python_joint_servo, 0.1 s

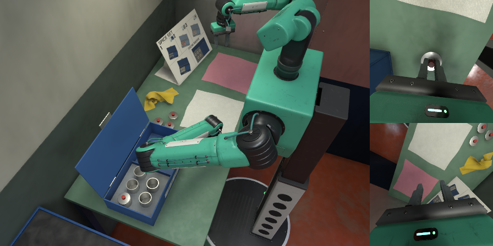R joints 87 89 -78 132 -84 97 -87, 382 -415 1220, -1 1 -100, 76 64 0, 44. L joints 64 11 -119 114 -129 74 27, 282 -15 874, 0 0 -100, -100 0 0, 16. Torso joints 823. Base. Camera 84 794 2135, 24 -57 -78, -93 -37 -1
right.servo_j([1.517, 1.551, -1.365, 2.296, -1.463, 1.685, -1.520])
right.gripper.move(0.044)
left.servo_j([1.115, 0.186, -2.079, 1.997, -2.254, 1.286, 0.467])
left.gripper.move(0.016)
torso.move(0.823)
base.move(0.000, 0.000, 0.000)

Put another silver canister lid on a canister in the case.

left.servo_j([1.121, 0.188, -2.074, 2.005, -2.246, 1.292, 0.467])
left.gripper.move(0.010)
